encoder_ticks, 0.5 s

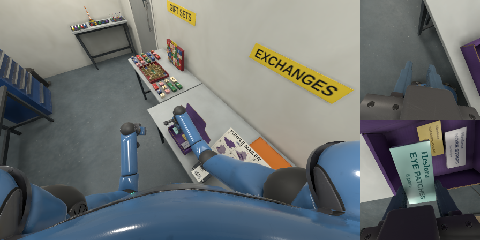R joints -22 22 74 3 -93 87, 539 -17 129, 2 6 -100, -90 -43 -5, 54. L joints 4 -2 111 4 -85 -9, 508 231 182, 41 -3 -91, -9 -100 0, 30. Torso joints 814. Base. Camera 101 -5 927, 55 -4 -84, -7 -100 0
1797,2299,2887,2081,986,3036,54,2092,2025,3317,2089,1079,1951,30,814,0,0,2048

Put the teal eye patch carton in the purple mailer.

1802,2349,2787,2076,1019,2991,52,2092,2026,3314,2090,1079,1950,30,814,0,0,2048
